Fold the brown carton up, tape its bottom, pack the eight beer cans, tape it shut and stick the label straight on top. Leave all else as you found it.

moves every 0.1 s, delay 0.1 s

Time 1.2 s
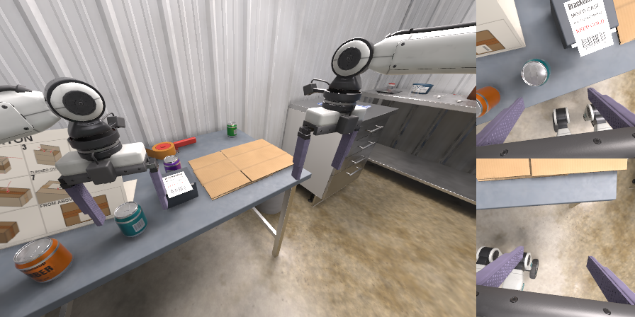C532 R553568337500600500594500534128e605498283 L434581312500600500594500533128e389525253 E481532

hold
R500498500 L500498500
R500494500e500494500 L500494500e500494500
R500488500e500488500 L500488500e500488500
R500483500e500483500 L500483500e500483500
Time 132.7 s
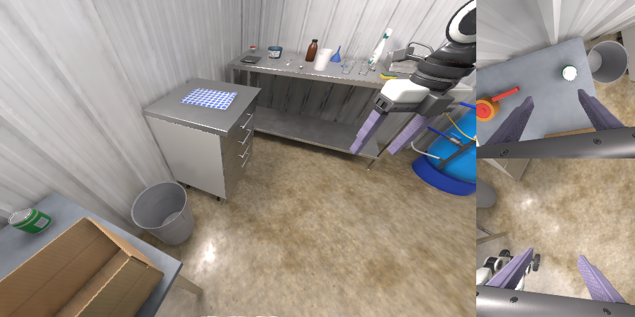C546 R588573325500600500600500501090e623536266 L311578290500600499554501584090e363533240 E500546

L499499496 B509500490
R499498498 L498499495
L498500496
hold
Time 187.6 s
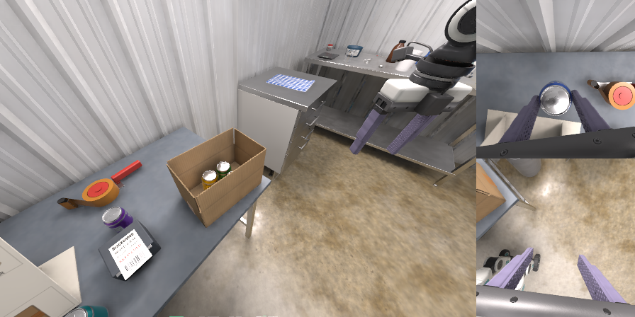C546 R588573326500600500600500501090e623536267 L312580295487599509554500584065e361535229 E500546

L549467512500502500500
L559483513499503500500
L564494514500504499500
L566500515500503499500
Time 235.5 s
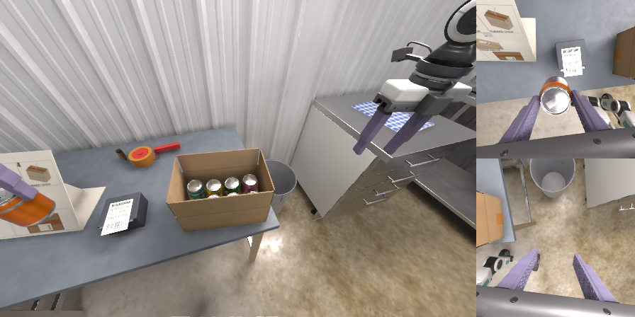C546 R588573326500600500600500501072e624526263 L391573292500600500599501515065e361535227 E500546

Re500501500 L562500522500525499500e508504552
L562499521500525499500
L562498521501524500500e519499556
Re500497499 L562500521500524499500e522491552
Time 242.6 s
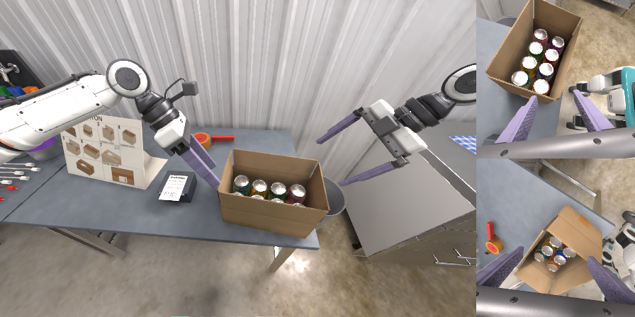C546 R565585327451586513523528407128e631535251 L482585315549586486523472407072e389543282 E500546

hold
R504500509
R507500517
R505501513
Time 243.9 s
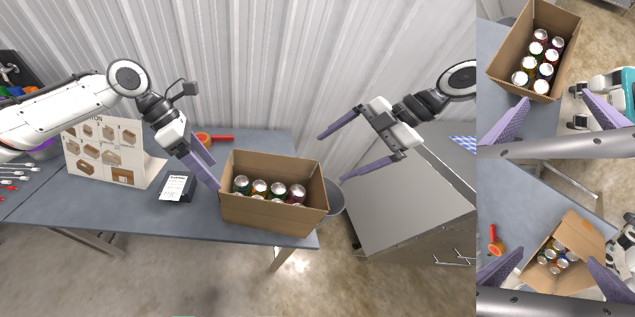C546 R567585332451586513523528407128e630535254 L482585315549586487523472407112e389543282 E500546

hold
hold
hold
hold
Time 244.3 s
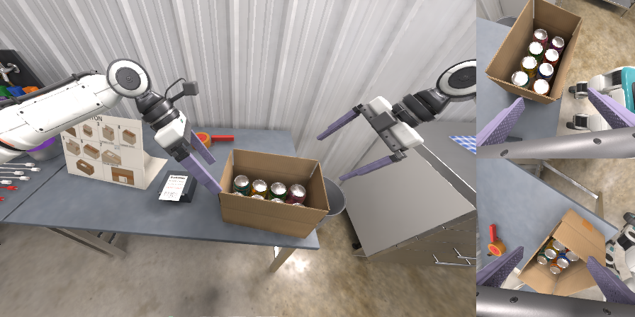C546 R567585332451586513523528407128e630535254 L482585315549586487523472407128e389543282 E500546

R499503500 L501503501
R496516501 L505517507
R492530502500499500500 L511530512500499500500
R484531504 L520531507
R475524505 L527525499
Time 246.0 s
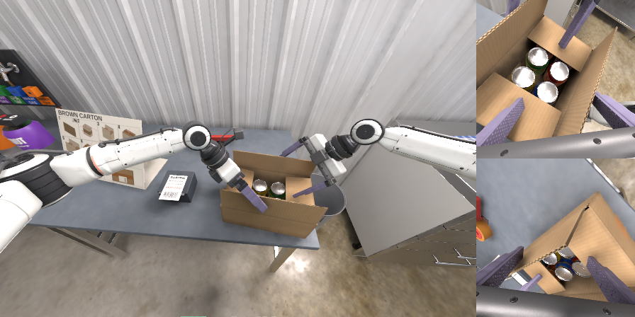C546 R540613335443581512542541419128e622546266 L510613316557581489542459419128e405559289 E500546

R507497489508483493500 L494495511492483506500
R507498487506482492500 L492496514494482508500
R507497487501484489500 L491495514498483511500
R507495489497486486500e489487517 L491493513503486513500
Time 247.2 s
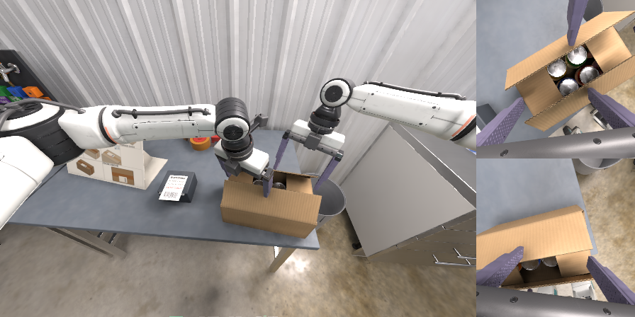C546 R545604328490597479584497446128e601534288 L505604322510597520584503446128e426536299 E500546

R504502497492485492500 L495500505508485508500
R505508497494483496500 L494507505507483504500
R505516497496483500500 L493514505504482500500
R506522497498484502500 L493520504501483497500
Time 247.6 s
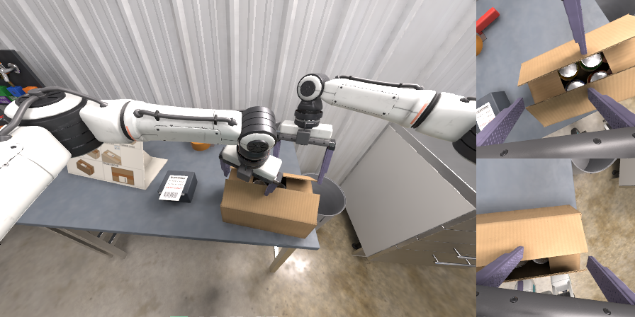C546 R546605328504596471593486465128e594535293 L504605323496595530592515464128e432536300 E500546

R506526497500488504500 L494525504499487496500e493514499
R506528498501493505500 L494528504498492495500e490514499
R506525499501497504500e509512495 L494526503499496497500
R505521500500500501500e504507497 L494521501499499499500
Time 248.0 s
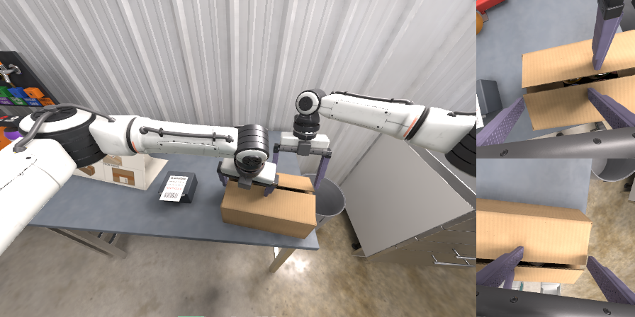C546 R546615327498596472598497480128e597540291 L504614324503596529598504479128e428541299 E500546

R505513501 L495514500
R505507502500501497500 L495508499
R505492506500500495500 L495493495500499506500
R506477512500500493500 L494478489500499507500
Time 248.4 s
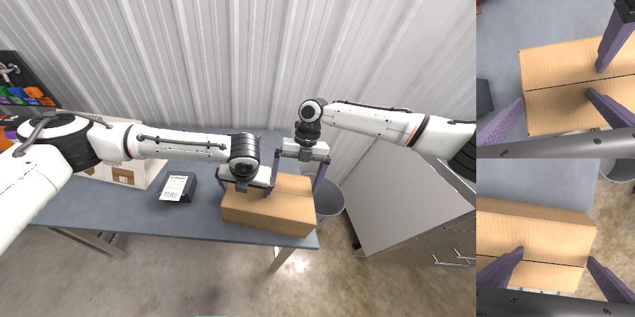C546 R547618327497596472598497480128e597541291 L503618324503596528598503479128e428542299 E500546

R505468520501501493500 L495469481499500507500
R504466526503502494500 L496467475497501506500
R504467530505505497500 L496467471495505503500
R504471530505508500500 L496471470494508500500
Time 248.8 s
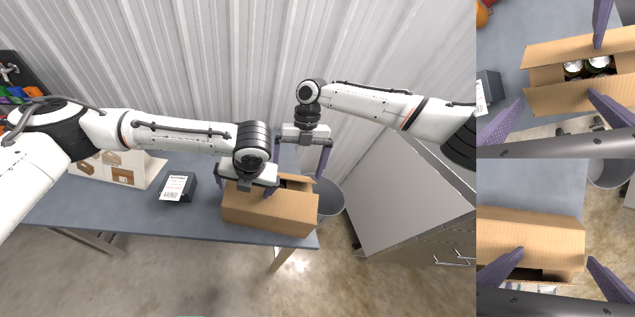C546 R548605336504597475597490479128e590534294 L502604315496596526597509479128e429534299 E500546

R503483520504506501500 L496483480496506499500
R501494507
R501500501 L500500500
hold
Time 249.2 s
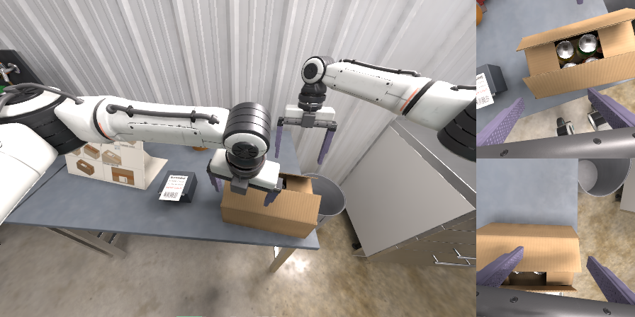C546 R549598343501598479596492472128e589532294 L501599308499598522596507472128e427533299 E500546

R503499499500500500460 L500495500500500500472
R519493492501497501460e521493489 L500472500
R538486484503493501460e539489479 L497448501
R552489478504490502500e551492467 L485443502499498500500
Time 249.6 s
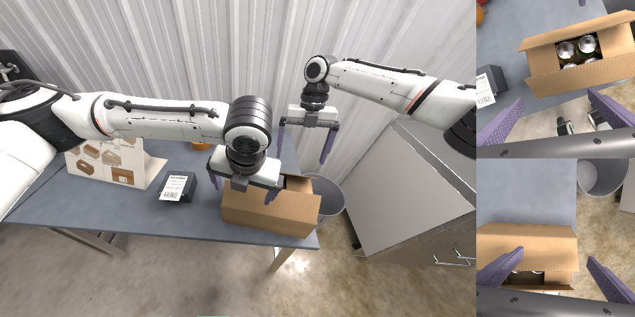C546 R555596341502598480597493475127e598529289 L501590308499598522596507472128e427527298 E500546

R558496475504489502460 L469452505497497500500
R559500475504489501464 L451472509496496500500e455480484
R559500475504489501500 L439489512496494500500e445488479
R560500475504488502500 L435498511496493500500e443502476
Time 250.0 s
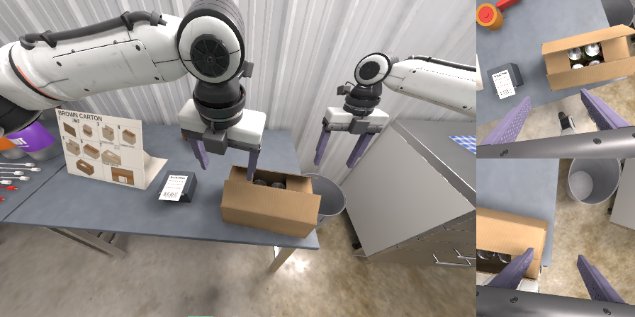C546 R580594330502599488600497491088e619530271 L485573311499598518597505476100e408519291 E500546

R560500475504488502500 L435501511495494500500e448509474
R560500475504489501500 L436501512495494500500
R560500475504489501500 L435501512496494500500
R559500475504489501500 L435500512496494500500
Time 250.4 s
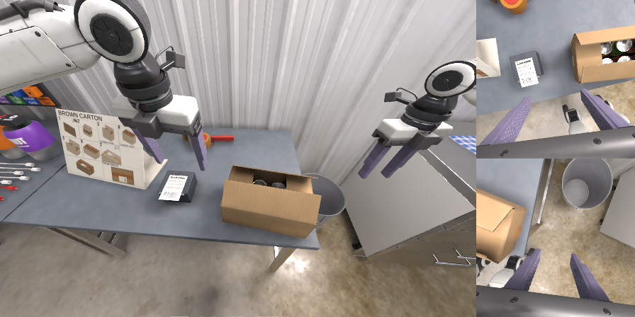C546 R609594318500600496599501511060e632533249 L453573316499599510599502486100e387524279 E500546

R559501475504489501500 L436500512496494500500
R560501475504488501500 L436500512496493500500
R560500475505488501500 L436500512496493500500e479504474
R559500475505488501500 L435500512496494500500e484502478
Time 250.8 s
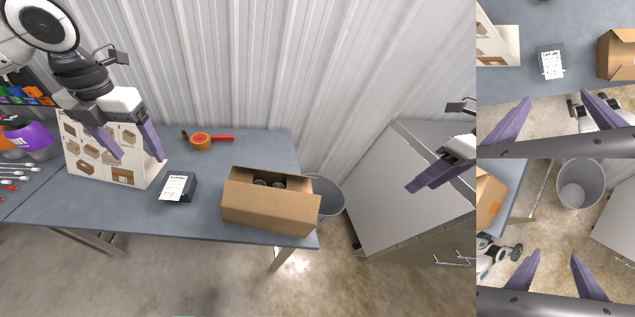C546 R635594307497600503596502528060e636535231 L425573321500600504600500496100e375527266 E500546

R559500476505488501500 L440500511496495500500e489502484
R559500476505489501500 L463501507
R559500475505489501500 L487500503499498501500
R560500475504488501500
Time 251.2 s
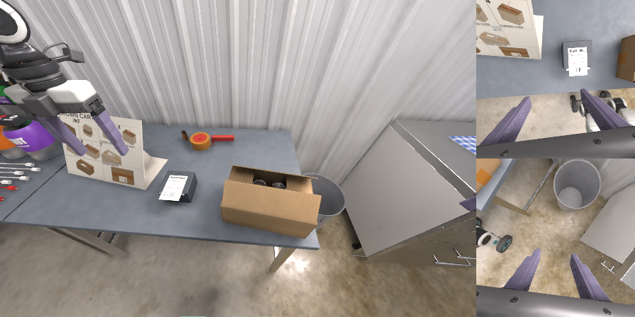C546 R658594298494599509591502542060e637537221 L408573324501600500600499500100e372528262 E500546

R558503476504488500500 L502500501501500501500
R546517481504491500500
R533530487503494500500
R518523494501496499500
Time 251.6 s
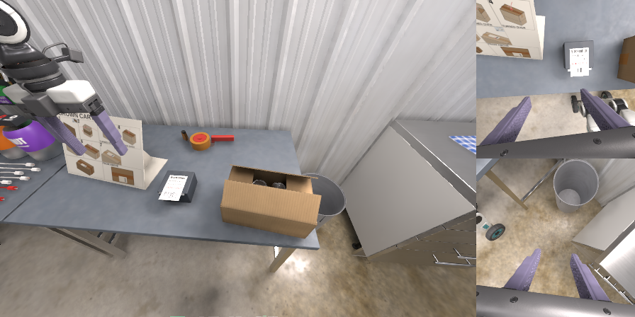C546 R680599288490598514584501555060e637537224 L408573324500600500600500501100e372528262 E500546

hold
hold
hold
hold
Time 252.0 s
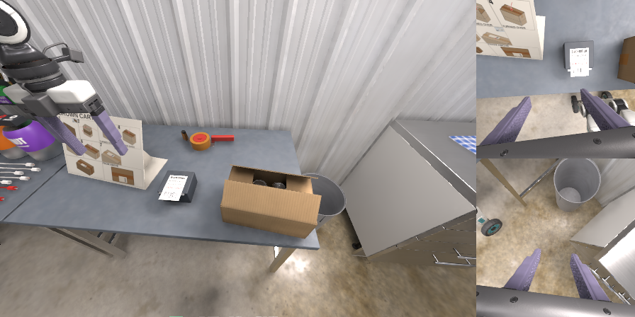C546 R683603287490599514582500557060e637537225 L408573324500600500600500501100e372528262 E500546

B494500506
R500500500 B483500517
L499499498 B471499531
R499499499 L498498497 B460498542
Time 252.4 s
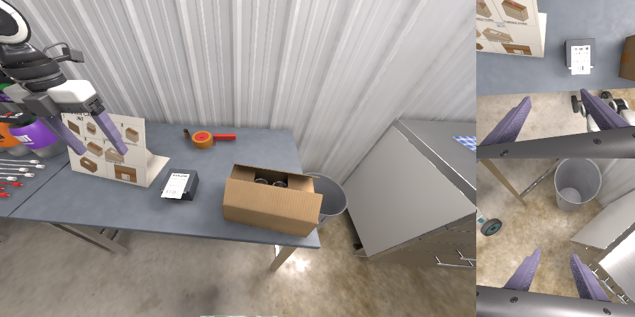C546 R683603287490599514582500557060e636536224 L408573324500600500600500501100e371528258 E500546

L499499498 B451498551
B444497559
R499499500 L499500498 B439497565
B436496568
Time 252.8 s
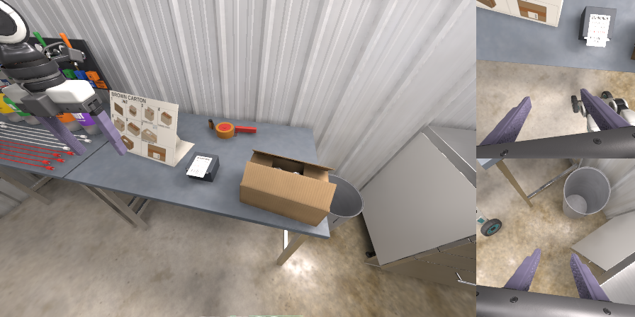C546 R683603288490599514582500557060e637537225 L407573324500600500600500501100e372528261 E500546

B435496568
B437496566
R501501500 B441496562
B447497556
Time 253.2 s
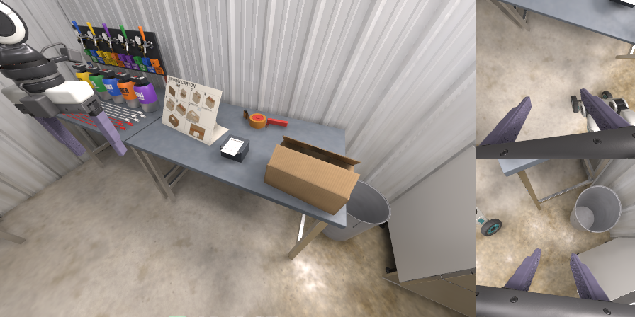C546 R683603288490599514582500557060e637537225 L407573324500600501600500501100e372528262 E500546

R501501500 L501500501 B455498547
B466499537
R501501500 L501500502 B477499525
B488500513
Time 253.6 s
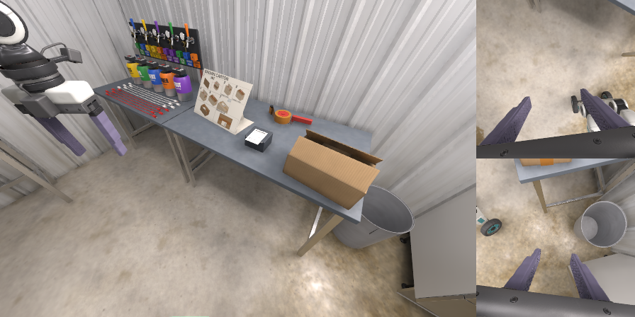C546 R683603288490599514582500557060e637537225 L408573324500600501600500501100e372528262 E500546

R501501500 L502501503 B499500504
L501501502 B509500503
B518500507
B525500512
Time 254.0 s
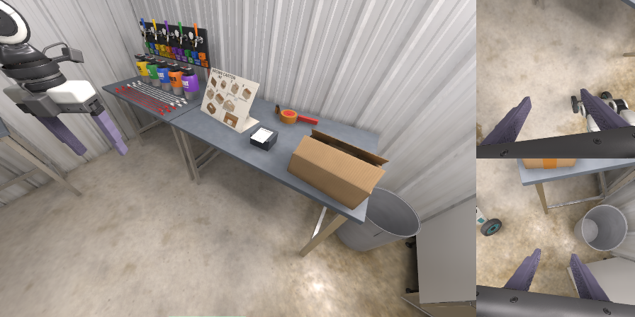C546 R683603287490598514582500557060e636537227 L408573324500600501600500501100e372528263 E500546

B532501516
B539501519
B546501522
B553501525
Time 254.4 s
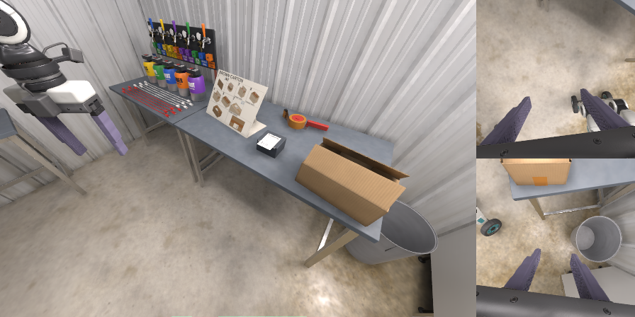C546 R683603288490598514582500557060e636537229 L408573324500600501600500501100e372528264 E500546

L499500500 B558501528
B562502530
R500500501 B565502531
B568502532
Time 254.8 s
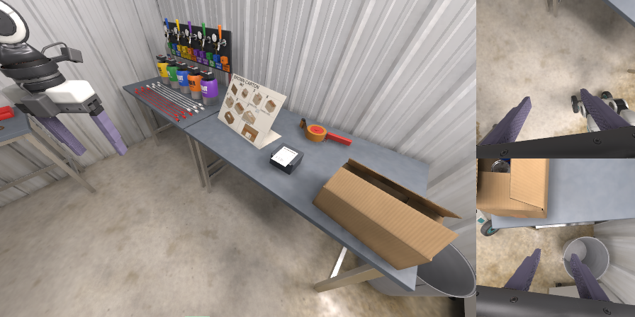C546 R683603288490599514582500557060e636537230 L408573324500600501600500501100e371528264 E500546

B569502533
B570502534
B570502533
B569502532
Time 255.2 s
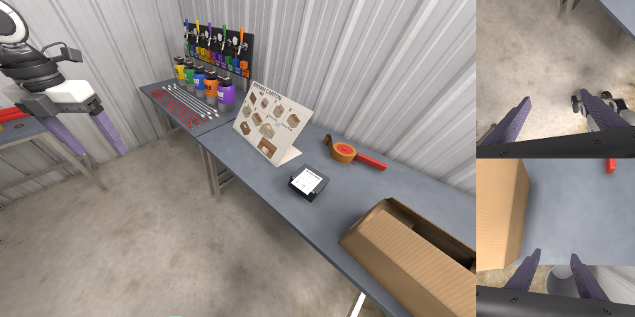C546 R683603288490599514582500557060e636537231 L408573324500600500600500501100e371528264 E500546

B566502531
B563502530
B559502529
B553502526
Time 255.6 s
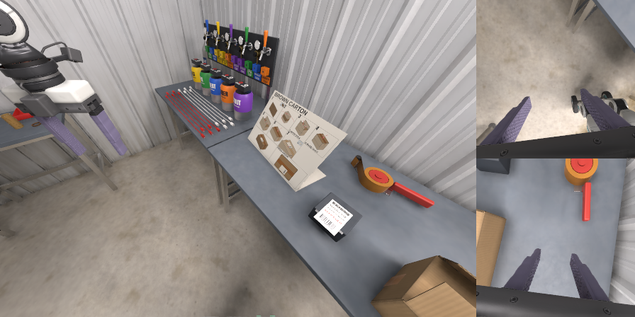C546 R683603288490599514582500557060e636537230 L408573324500600500600500501100e371528263 E500546

B547501523
B541501520
L501500499 B535500516
R500500498 L501500500 B527500512
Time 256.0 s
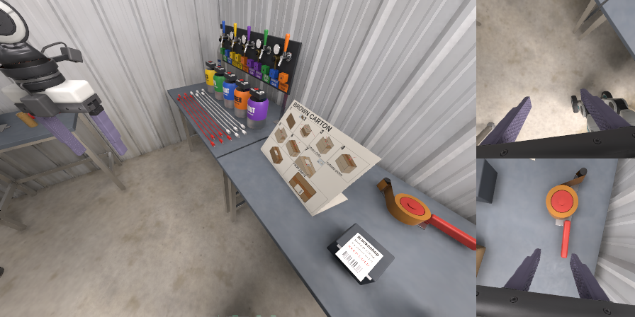C546 R683603288490599514582500557060e636537227 L408573324500600500600500501100e372528263 E500546

B519500509
B511500506
R500499499
hold
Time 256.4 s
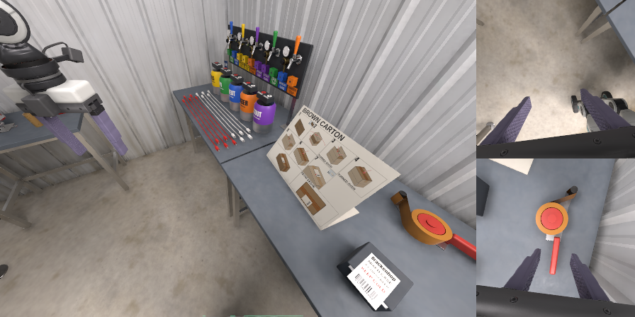C546 R683603287490599514582500557060e637537224 L408573324500600500600500501100e372528262 E500546

hold
hold
hold
hold
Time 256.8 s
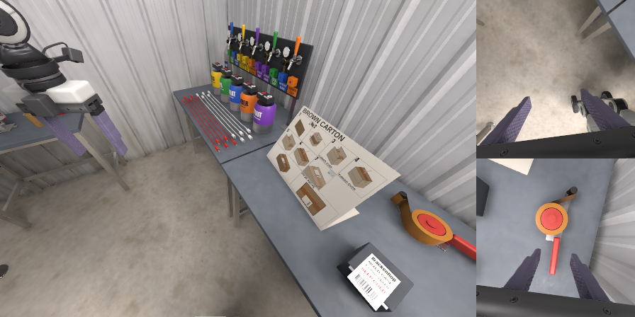C546 R683603287490599514582500557060e636537225 L408573324500600500600500501100e372528262 E500546

hold
R498520504
R497540508
R498547508
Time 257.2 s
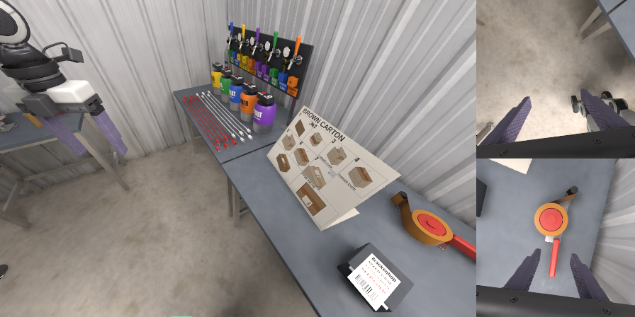C546 R682614289490599514582500557060e636537226 L408573324500600500600500501100e372528262 E500546

R498544506500499500500
R499541502
R500539501
R500536500
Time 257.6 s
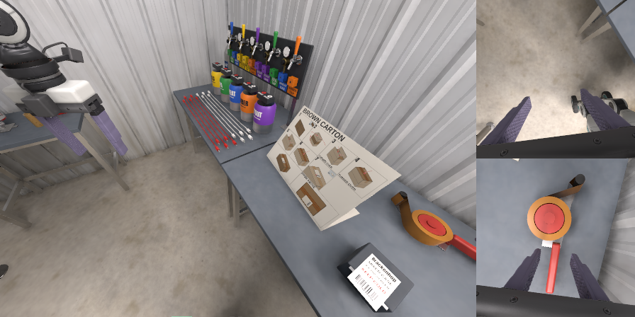C546 R682630290490599514582500558060e636540233 L408573324500600500600500501100e372528262 E500546

R500533500
R500528500
R500523500
R500521500
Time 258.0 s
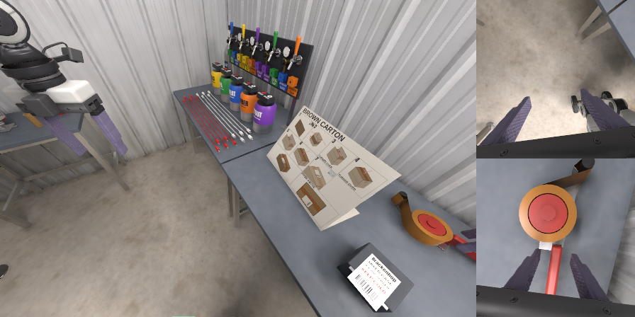C546 R682643290490599514582500558060e634545239 L408573324500600500600500501100e372528262 E500546

R500520500
R500512500
hold
R501500500
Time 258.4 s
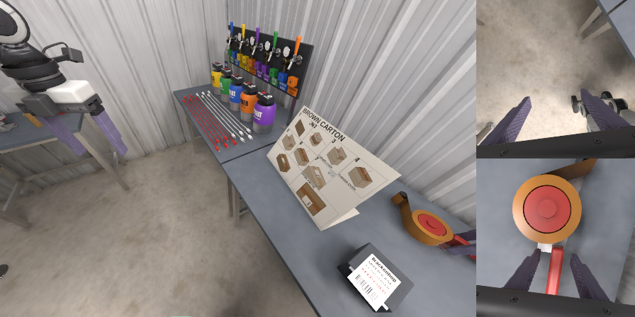C546 R682648290490599514582500558060e633549242 L408573324500600500600500501100e372528262 E500546

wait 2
R500500500500500500460
R500499500500500500460
R500500500500500500460
hold
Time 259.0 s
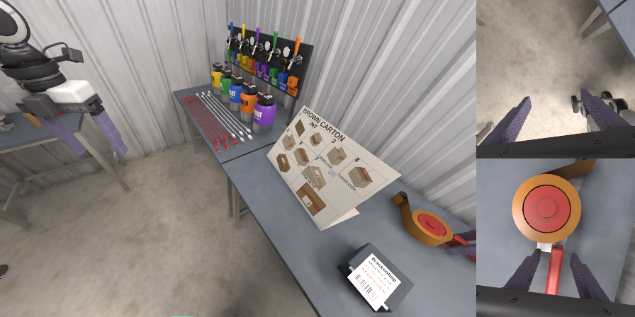C546 R682648290490599514582500558060e633549243 L408573324500600500600500501100e372528262 E500546

hold
R500500500500500500461
hold
hold
hold
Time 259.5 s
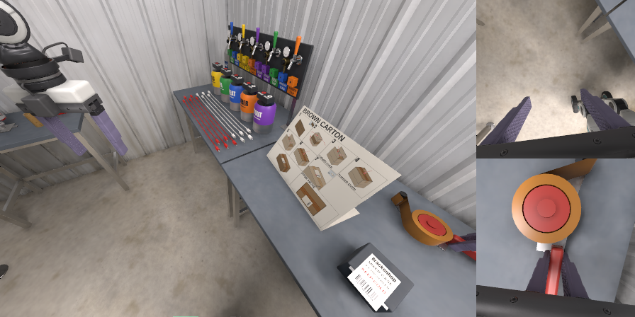C546 R682648291490599514582500558022e633549243 L408573324500600500600500501100e372528262 E500546

hold
R500495500 L505500501501502499500
R500471500 L528500507506509496500
R499445501 L553500514512517492500
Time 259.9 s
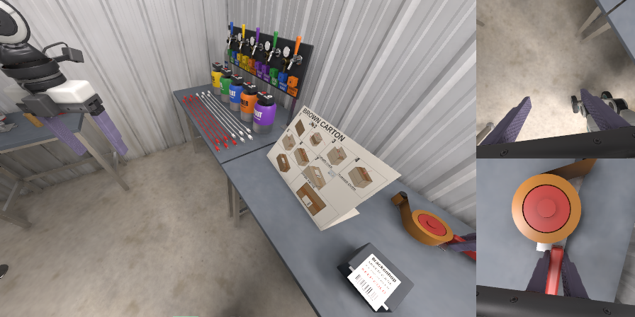C546 R682644290491599513582500558022e634545240 L413573325503600504600497495100e372528262 E500546

R499432500 L564499516515521489500
R499430500 L566499516515522488500e505504508
R499431500 L568499516515522489500
R499432500 L568498516516522489500
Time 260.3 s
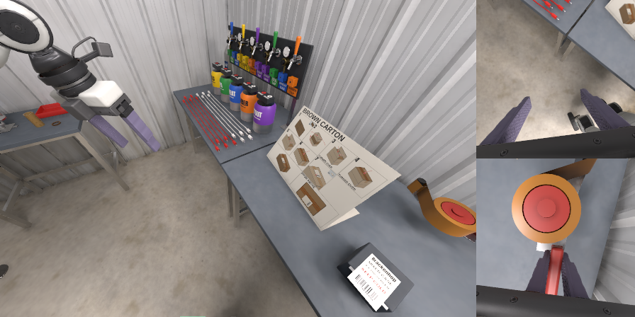C546 R682614290491599513582500558022e636537228 L441572333522595522592488462100e375530267 E500546

R499433501 L568498515516522488500
R497433501 L567498515516522488500
R492434503e500496505 L568498515515523488500e516511518
R484438505501501501500e499493507 L568497514516523489500e519511520
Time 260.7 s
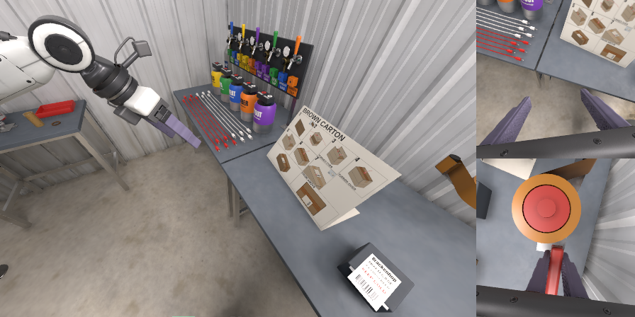C546 R681585290491599514582499557022e636535228 L471571339546583531571486431100e382534275 E500546

R468449510 L567496513516522489500e522514521
R451463514500502502500 L566497513515521488500
R441480515500503502500 L562502512515520489500
R435492517501502502500 L554506510513518490500
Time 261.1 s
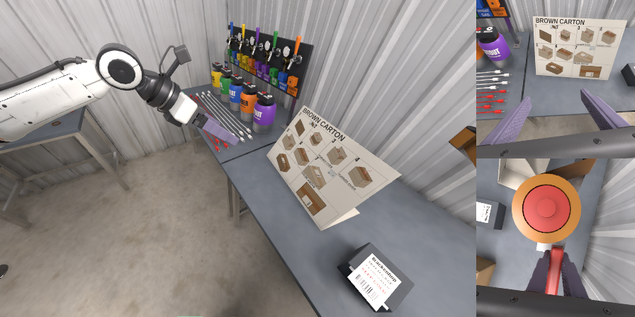C546 R667569294492599514584499554022e636534226 L496570344565569530547494412100e393542285 E500546

R433498517501502502500 L532506506508511494500
R432499517500502503500 L511502503
R432499517500502503500
R432500518501502503500
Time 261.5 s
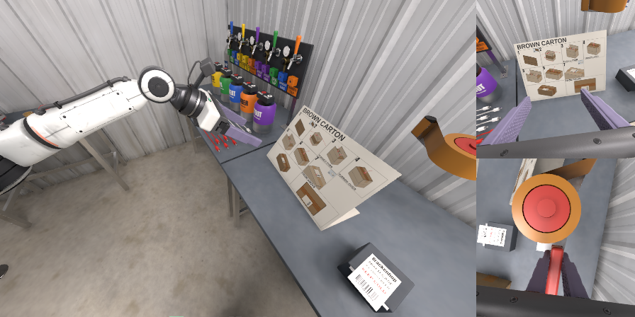C546 R639568301494599514586498551022e636535225 L508572346574562527534500406100e397546287 E500546

R433500518501502503500
R432500517500502503500e497494522
R432500517500502502500e497490527 Le500498500
R432500517501502502500e494489531
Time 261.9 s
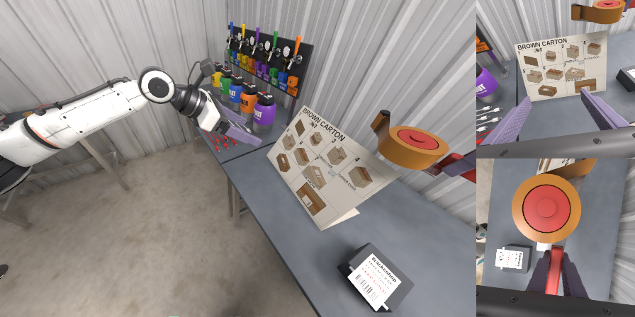C546 R611570308494599514588499547022e635533234 L508573347574562527535500406100e397547287 E500546

R433499517501502502500e491489537
R433499517500502503500e488487540
R433499516500502503500
R433499516501502502500
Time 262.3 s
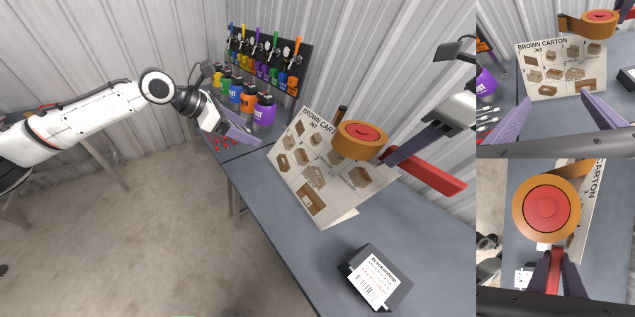C546 R579569316494599515591499542022e630527252 L508573347574562527535500406100e397547287 E500546

R433500516501503502500
R434499517500503502500
R436499516500502502500e465486543
R439498516502501501500
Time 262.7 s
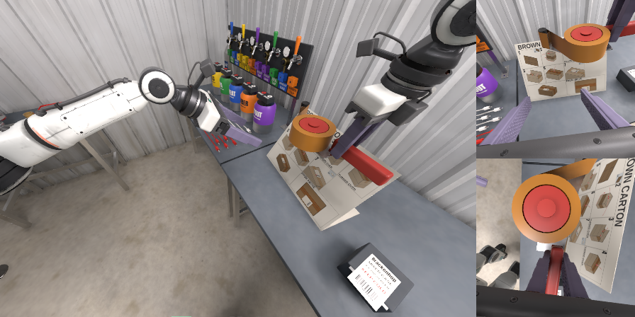C546 R551569323495599514592499538022e616521273 L508573347574562527535500406100e397547287 E500546

R446495518504496496500
R456492521506490491500
R482488522508482485500
R504485518509472481500 L501498502501499499500
